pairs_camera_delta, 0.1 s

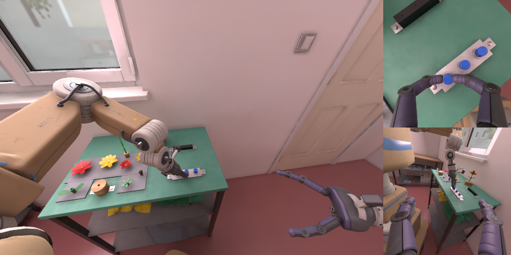R 261 193 346, -94 1 35, 23 -73 65, 126, tips 0 -74 146, 0 74 147. L -64 206 580, 19 51 84, 89 27 -37, 14, tips 0 17 130, 0 -14 130. Base. Camera 530, 0 -80 -60

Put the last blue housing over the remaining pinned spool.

R: rotation rx=-0.1 ry=+0.0 rz=+0.0 | L: position x=+2 y=+1 z=+1 grip=-14 thumb thumb_x=+0 thumb_y=-3 thumb_z=-1 index index_x=+0 index_y=+4 index_z=-2 | base forward=+0 left=+0 turn_left=+0.0
